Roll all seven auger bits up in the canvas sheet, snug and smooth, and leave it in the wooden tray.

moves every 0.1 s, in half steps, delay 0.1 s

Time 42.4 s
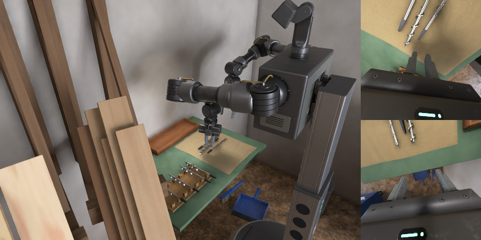C531 R559716623486598485426500567070e616618660 L522722550494600495597504475020e485624519

L439496374495428513500e452484421
L437494374495428513504e454486412
L437496374497428514500e458492402
L438496376499430516500e463494399
L438496376501430516500e468492392
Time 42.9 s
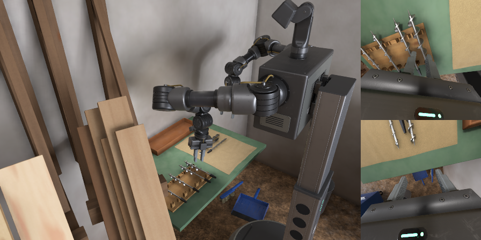C531 R559716623486598485426500567070e616618660 L506721517488598488591516538024e473621495

L439498382501434516500e475492389
L451510405501448515500e485500409
L466522434500466510503e493512433
L480518466499482506500
L494506491
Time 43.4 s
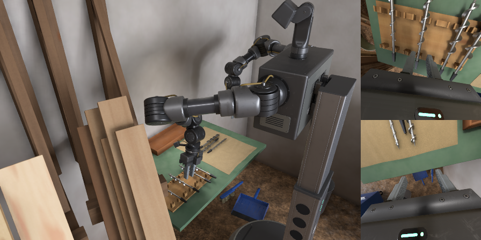C531 R559715623486598485426500567070e616618660 L495724495484597483566524571027e470622474

L500500500
hold
hold
hold
L497524495
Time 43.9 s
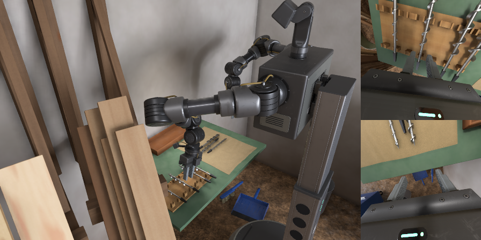C531 R559715623486598485426500567070e616618660 L495724495483597482566524571027e470622474

L493548493500498500500
L492554490
L491544492
L495526495
hold
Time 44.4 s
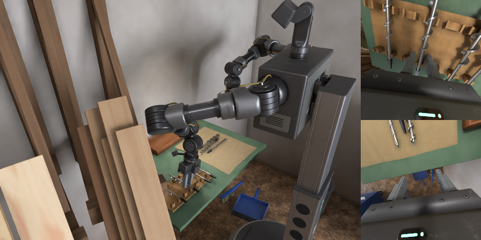C531 R559715623486598485426500567070e616618660 L493735493484597482565524572027e471630471

hold
hold
L500500500500500500473
hold
hold
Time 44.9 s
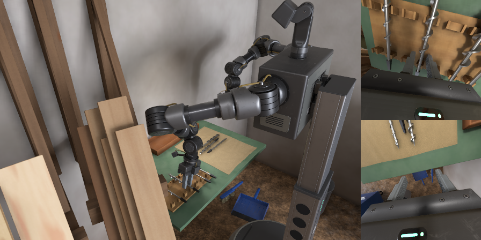C531 R559715623486598485426500567070e616618660 L493735493483597482565524572023e471630471

hold
hold
hold
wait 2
L502464502
L506432509500504498500
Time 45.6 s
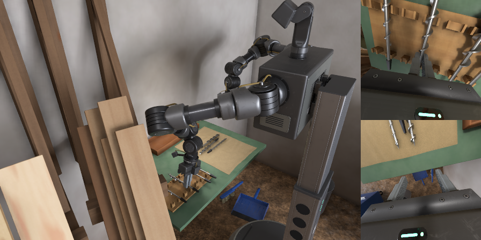C531 R559715623486598485426500567070e616618660 L493734493484597482565524572007e471628471

L529430540499524494500e493450546
L553450571498546489500e503466590
L572474600497562485500
L582492614497568483500
L585502618499572482500
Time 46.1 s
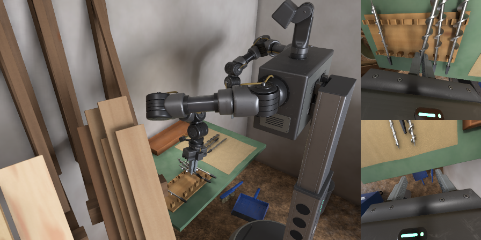C531 R559715623486598485426500567070e616618660 L503721506486598486584519550007e471621486

L585502618501574482500
L585502616503574484500e550506610
L587502619505574487500e557504607
L585502618504572489500e561504597
L585502618506574489500e564508588
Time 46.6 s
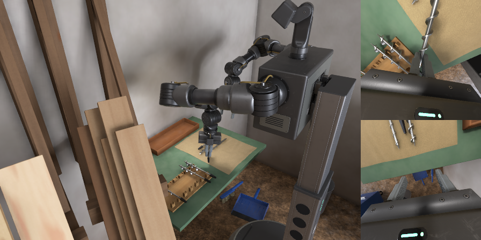C531 R559715623486598485426500567070e616618660 L527722541494600494598505479007e487624522

L580508611508572489500e564506578
L572520600508564491500
L548548568505544495500
L523572531503520496500
L505574507502506498500
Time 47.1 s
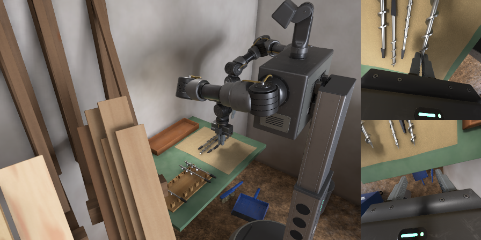C531 R560715623486598485426500567070e616618660 L545729565499600499574500433007e502631537

L496558499
L496532497
L500510498502500500510
L500500498500500500505
hold
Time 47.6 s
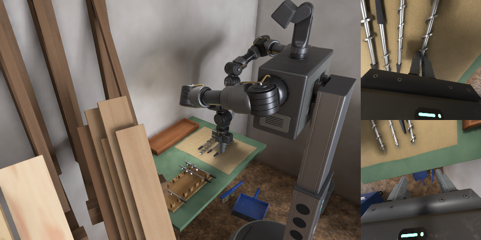C531 R559715623486598485426500567070e616618660 L545739566500600500573501432017e503637536

hold
hold
hold
hold
hold
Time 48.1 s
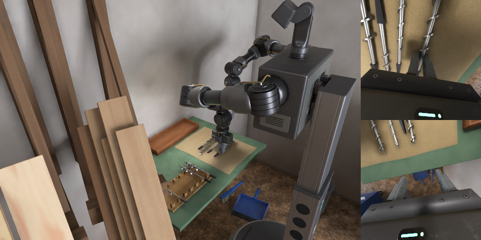C531 R559715623486598485426500567070e616618660 L545739565500600500573500432012e503637536

L500464500
L497430495500498500500
L477418469497484504500
L455432436495466507504
L434456410494452509500
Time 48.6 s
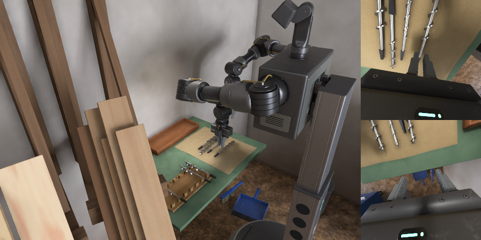C531 R560716623486598485426500567070e616618660 L540725559497600498581501441012e496627533

L421482393492442511506
L414496386491438513500e442476432
L416498386493438515500e451462440
L416496386495438517500e452468432
L418494386495440517503
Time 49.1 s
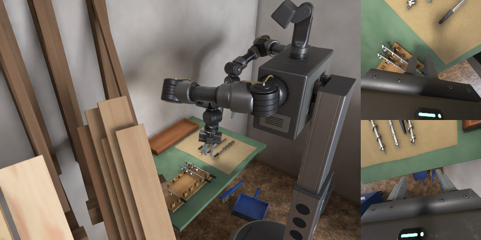C531 R559715623486598485426500567070e616618660 L519722530489599489599510491018e482620515

L417496384497440518500
L417498384498440520500
L417496384498440522500
L418496388500440522504e471486399
L418496388502442523500e477484390
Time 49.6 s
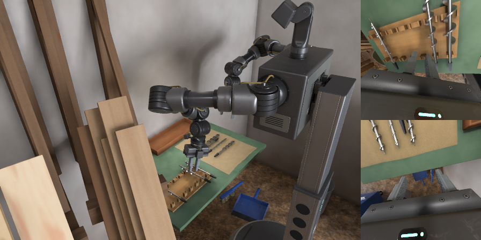C531 R559715623486598485426500567070e616618660 L497721500480596479586527543025e471618488

L423498393502446523500e484490391
L436510410501458518500e491500409
L453520438502472513500e500510437
L474518466500486508500
hold
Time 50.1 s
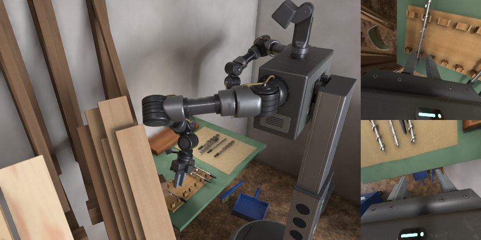C531 R559715623487598485426500567070e616618660 L482724480475593473562537569025e469618467

hold
L502498502
L500504498
L493524493
L489544486500498500500e506544469
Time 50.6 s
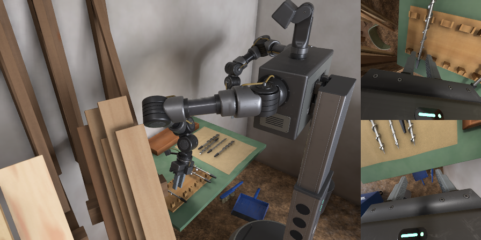C531 R559715623486598485426500567070e616618660 L482726480474593473562537569025e469619467

L487548485e507548463
L490542486e506538469
L493526493502500500500e505522483
Le502508488
hold
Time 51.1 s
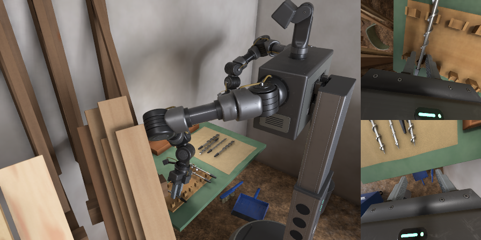C531 R559715623486598485426500567070e616618660 L480734477475593473561537570025e471628460

hold
R500500500
L500500500500500500475
hold
hold
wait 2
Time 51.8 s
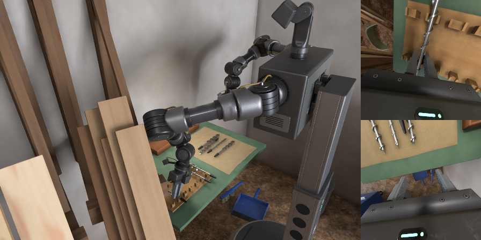C531 R559715623486598485426500567070e616618660 L480734477475593473561537570013e471628460

hold
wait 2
L502466500
L506434509502496500500
L527432540508482502500
L551452573512468502500e493472580
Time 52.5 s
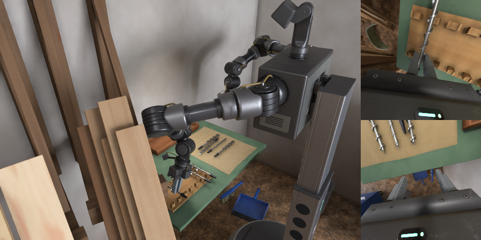C531 R559715623486598485426500567070e616618660 L482724480476594475558535574013e470622461

L566474602516456503500e498478624
L573492616520450504500e509490634
L577500617520448502500e521508622
L579502617520448502500e525512613
L578502615520446500500e532506608
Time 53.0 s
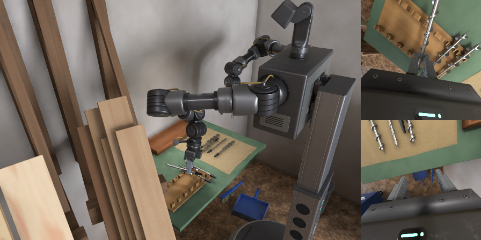C531 R559715623486598485426500567070e616618660 L501721509483597481519522596013e473620493

L578502615518446499500e540494612
L577500617517446497500e544498600
L578500621517446497500e546504590
L577502617517446497500
L576502614515446497500
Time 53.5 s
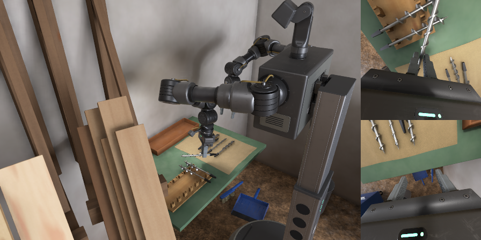C531 R559716623486598485426500567070e616618660 L521722540492599490471507595013e484621519

L576502614515446495500
L576502612513448494500
L570510609511450494500
L565524598509454494500e561532555
L542550565507470497500
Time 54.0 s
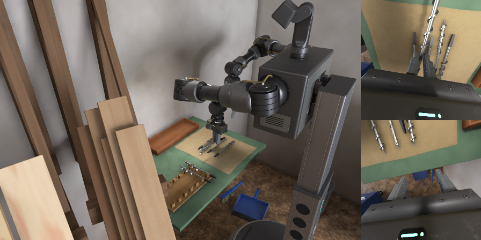C531 R559715623486598485426500567070e616618660 L540725569500600498431501572013e499629535

L519570528504486499500
L503570505
L496556497e508546489
L496530497e504530491
L498512498500500500510e501512496
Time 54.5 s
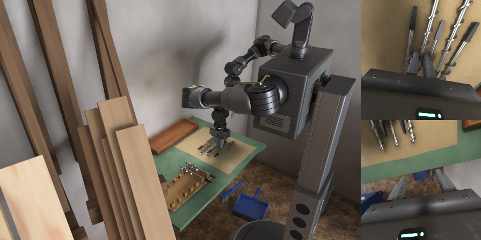C531 R559715623487598485426500567070e616618660 L542739573501600500427501568006e504641536

L500500500500500500511
hold
hold
hold
hold
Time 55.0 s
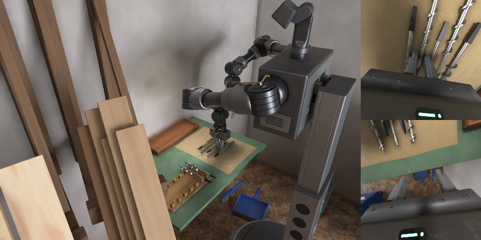C531 R559715623486598485426500567070e616618660 L542739573501600500427501568017e504641536

hold
hold
R494508468506500503509 L500480500
R484518434511502506519 L498460500500500500504
R481524411515502507500 L496450497502502500500
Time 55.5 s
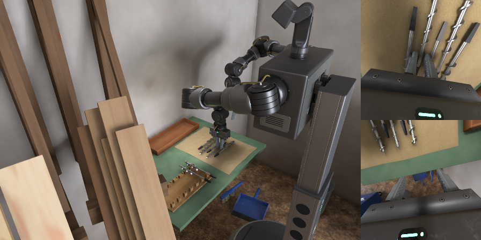C531 R558717617484598488427496568089e612620658 L542735573500600500427501568017e503638536

R479522408517502509506 L493452493504500503525
R481520419515500507500e421524458 L485464485507500503500
R486518434511500506505e429516458 L476480479513500505527
R489516449507500505500e446516463 L470492474515500505500
R490514457507500503504 L470498474515500505527
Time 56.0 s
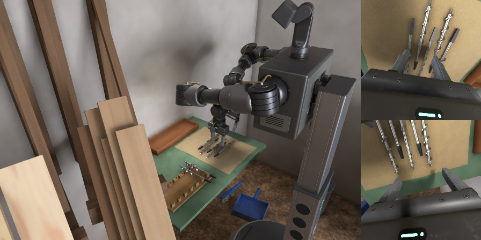C531 R554723598478598500428484567100e593627648 L538728569497600508427492568063e496633530

R492514460507500503500 L472498474515502505500
R492514460507502503505 L472498474515502505527
R492516460507502503500 L470500474515502505500
R492520460506500503500 L470506476515500507512
R494538470504500503500 L479528482511500504500
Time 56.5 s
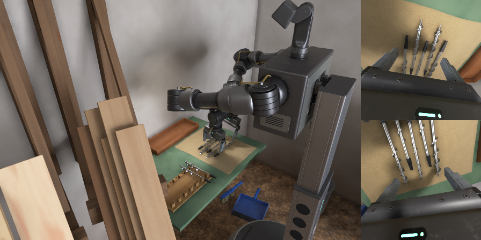C531 R552727587475597506429477566109e582632637 L530728562492597522428479567110e487635519

R495552485504500501500 L487546491
R487546504503502496500 L484542509498500502500e503524493
R476528520499502494500 L477528524494500501500e508504510
R468512528500502492500 L474514532492498500500
R468506528500500490500 L474506532488498498500
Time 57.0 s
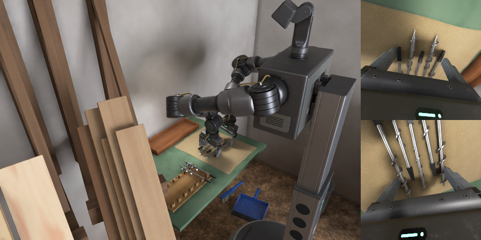C531 R548736588478597508429479567109e581639634 L525736564491597521429479567110e487639516

R477508516495500483500 L481508523485500495500
R487512506492502478500 L491512513479500492500
R494514501490502476500 L499514506476498489500
R496512499490500476497e479496480 L499512506478498490497
R495506503493500484500 L499506506485500493500
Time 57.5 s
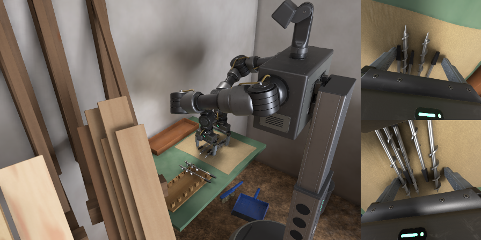C531 R543739591498600501427498568109e577638630 L522739569499600502427498568110e493639524

R493502505 L497502507494500497500
R493500507 L493500507500500500497
R493500507 L493500507
R490500508 L491500506500500500497
R492500509 L491500506
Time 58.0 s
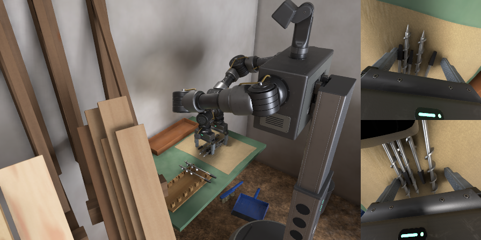C531 R541739592500600500427500568106e576637629 L520740570500600500427500568101e494639526

R495500505500500500497 L495500505500500500497
hold
R500500500500500500497 L500500500500500500497
hold
R500500500500500500497 L500500500500500500497
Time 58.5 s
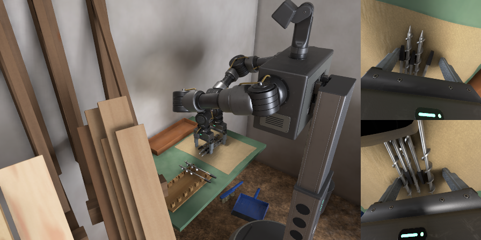C531 R540740593500600500427500568100e576637629 L520740571500600500427501568095e494638526

hold
R500500500500500500497 L500500500500500500497
hold
R500500498500500500497 L500498500500500500497
hold
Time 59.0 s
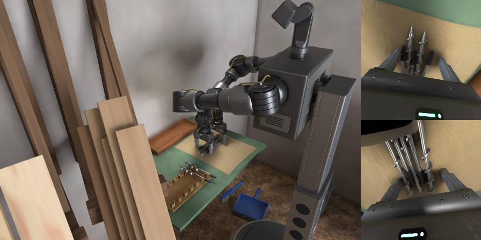C531 R540740593500600500427500568091e576637629 L520740571500600500427500568086e494638526

R500500500500500500497 L500500500500500500497
hold
R500498500500500500497 L500500500500500500497
hold
R500500500500500500497 L500500500500500500497
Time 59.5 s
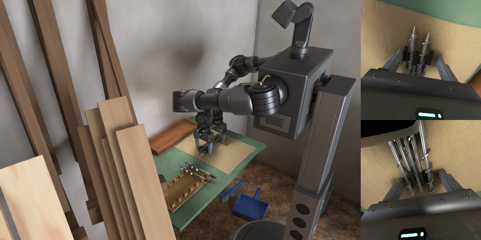C531 R540739593500600500427500568085e576637629 L520740571500600500427501568080e494638526

hold
R500500500500500500497 L502500500500500500497
hold
R500500500500500500497 L500500500500500500497
hold
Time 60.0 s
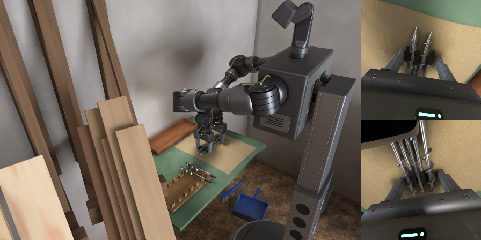C531 R540740593500600500427500568076e576637629 L520740571500600500427501568071e494638526

R500500500500500500497 L500500500500500500497
hold
R500500500500500500497 L500500500500500500497
hold
R500500500500500500497 L500500500500500500497
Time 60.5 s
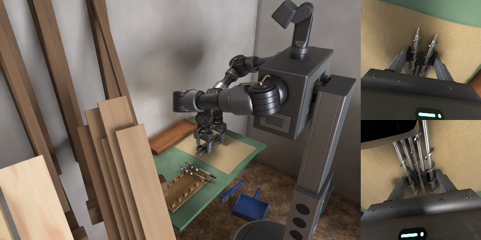C531 R540740593500600500427500568070e576637629 L520740571500600500427501568065e494639526

hold
L500500500500500500497
hold
L500500500500500500497
hold
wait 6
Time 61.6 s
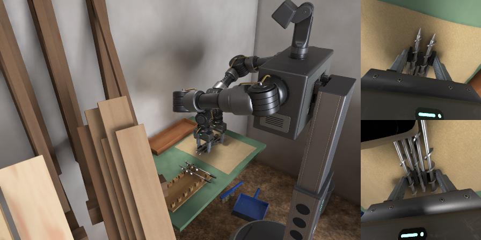C531 R540740593500600500427500568070e576637629 L520740571500600500427501568060e494638526

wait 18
R502502500 L500502500
R502504500 L500504500
R502506500 L500506500
R502508500 L500508500
hold
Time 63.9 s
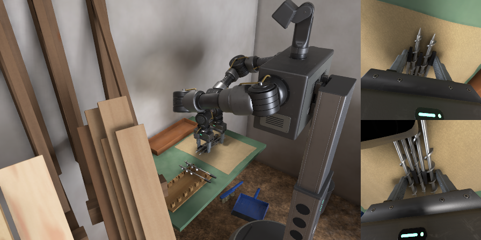C531 R540740593500600500427500568070e576637629 L520740571500600500427500569060e494639526

R500508500
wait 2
R502508498500500500496 L502508498500500500496
R505508497500500500509 L503508496500500500509
R505508495 L505508495
R507506495498500500510 L505506493500500500510
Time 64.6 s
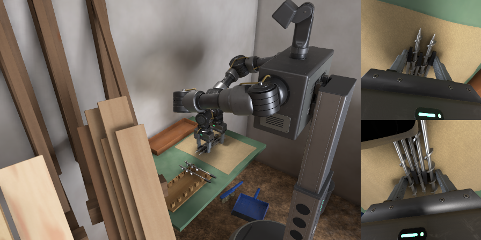C531 R540740593500600501427499569070e576637629 L520740571500600500427500569060e494639526

R507500495 L505500495
R505494497500500500505 L503494496498498500505
R500488500 L502488498
R500480500 L500480500500500500500
R500458500 L500460500e488466500
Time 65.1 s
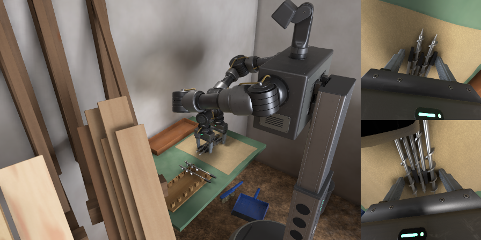C531 R541738592500600500427500569085e576636630 L521738570500600499427501568074e493638526

R502436502500500500497 L499436496500506500493
R514424521497500504500 L496428469500526500500
R532428545493500505500e554444568 L493438440500548500484
R548446568488500508495e584452583 L491462419500566500500
R556468578488500510491 L491484411498576500491
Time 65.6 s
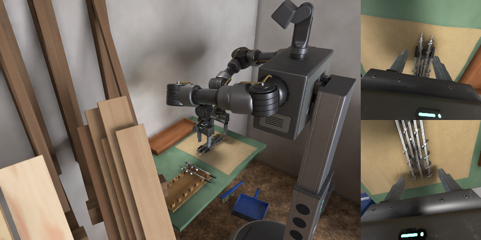C531 R545722598497600497427500568077e586624643 L519723562500600500445500583058e485625519

R561478585488500512500 L490496406498580500500
R557480582488500512497 L489496408498578500491
R549482571488500510500 L488496406500578500500
R539486552490500508500 L488496404500578500490e468484433
R521492529 L488496404500578500500
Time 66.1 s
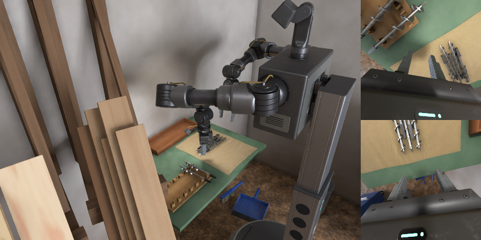C531 R560716619487598486427500568070e616620660 L517721538499600500514500599034e476621502

L487498408498576500495
L491512423498566498500
L493524442498550500500
L496520469500528500500
hold
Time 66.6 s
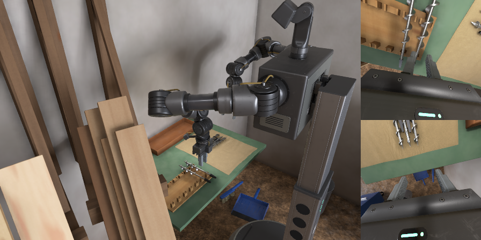C531 R561715621486598485427500568070e618620660 L514724518500600500565501576025e472623487

hold
hold
hold
hold
L500524500
